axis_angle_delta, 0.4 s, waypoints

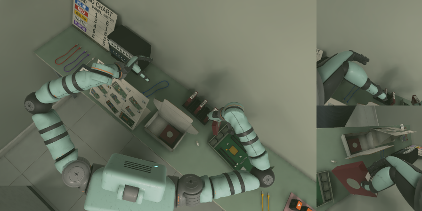R 390 -362 1241, 17 -49 -86, 21 87 -45, 16, tips 13 26 104, 18 55 105, 4 55 105. L 454 17 1490, 4 -86 -50, -100 -7 3, 81, tips 13 10 103, 18 -89 104, 3 -89 105. Base. Camera 18 -14 2149, 40 -4 -92, 14 -98 10

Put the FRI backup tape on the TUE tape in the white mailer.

right position: -11.6 8.9 -6.2; rotation: -0.67 0.57 -0.48 24.5; gripper: 0.1; thumb: 0.2 1.8 -0.6; index: -0.1 -1.3 -0.4; middle: 0.0 -0.6 -0.2
left position: 0.1 0.1 0.0
base: 0.0 0.0 0.0
